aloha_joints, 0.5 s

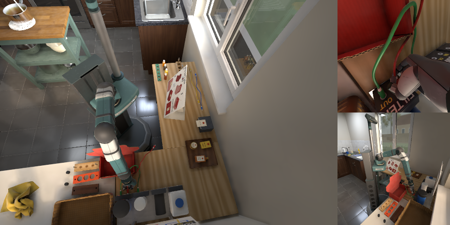R joints 36 64 96 -3 -105, 496 -358 799, 4 -74 -67, 49 60 -64, 0, tips 18 39 103, 19 54 106, 6 45 62. Torso joints 736. Base. Camera 661 -209 2037, -23 38 -89, 78 62 6
[0.623, 1.114, 1.678, -0.057, -1.838, 0.00, 0.018, 0.039, 0.103, 0.019, 0.054, 0.106, 0.006, 0.045, 0.062, 0.736, 0.000, 0.000, 0.000]

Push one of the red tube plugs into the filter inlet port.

[0.626, 1.128, 1.624, -0.026, -1.834, 0.00, 0.020, 0.052, 0.098, 0.022, 0.040, 0.099, 0.006, 0.045, 0.063, 0.736, 0.000, 0.000, 0.000]
